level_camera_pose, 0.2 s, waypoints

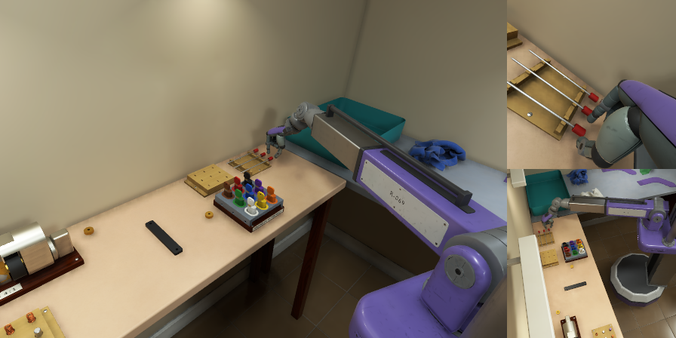R 127 638 1130, -5 100 -5, -72 0 70, 10, tips 15 27 122, 15 67 123, 6 37 87, -9 31 78, -19 33 71. Base. Camera 684, 4 54 84, 100 -8 0
R532660532495600495428500570010t500500500i500500500m500500500r500500500l500500500 B500500500

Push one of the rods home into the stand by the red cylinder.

R531660532495600495428500570010m500500499r500500499
